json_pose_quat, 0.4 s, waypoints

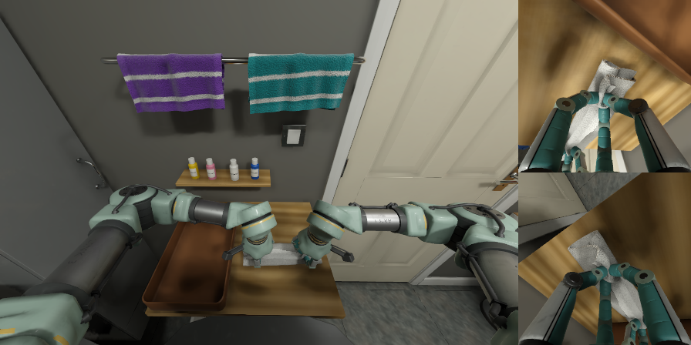R 426 -158 53, 21 0 -98, -48 87 -10, 7, tips 0 -3 146, 11 9 146, -14 9 143. L 427 5 52, 21 0 -98, 51 86 11, 6, tips 0 5 146, 10 -9 146, -12 -8 142. Base. Head 0 35. Camera 115 -1 599, 82 0 -58, 0 -100 0
{"right": {"position": [0.426, -0.158, 0.053], "rotation": [0.103, -0.251, 0.962, -0.026], "gripper": 0.007, "thumb": [0.000, -0.003, 0.146], "index": [0.011, 0.009, 0.146], "middle": [-0.014, 0.009, 0.143]}, "left": {"position": [0.427, 0.005, 0.052], "rotation": [0.101, 0.268, 0.958, 0.027], "gripper": 0.006, "thumb": [0.000, 0.005, 0.146], "index": [0.010, -0.009, 0.146], "middle": [-0.012, -0.008, 0.142]}, "base": [0.000, 0.000, 0.000], "head": [0.000, 0.610]}

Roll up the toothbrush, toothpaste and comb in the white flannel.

{"right": {"position": [0.412, -0.157, 0.042], "rotation": [0.103, -0.251, 0.962, -0.027], "gripper": 0.011, "thumb": [0.000, 0.019, 0.132], "index": [-0.015, -0.009, 0.126], "middle": [0.004, -0.002, 0.131]}, "left": {"position": [0.414, 0.005, 0.041], "rotation": [0.102, 0.267, 0.958, 0.027], "gripper": 0.009, "thumb": [0.000, -0.016, 0.132], "index": [-0.017, 0.010, 0.126], "middle": [0.003, 0.001, 0.132]}, "head": [-0.002, 0.610]}
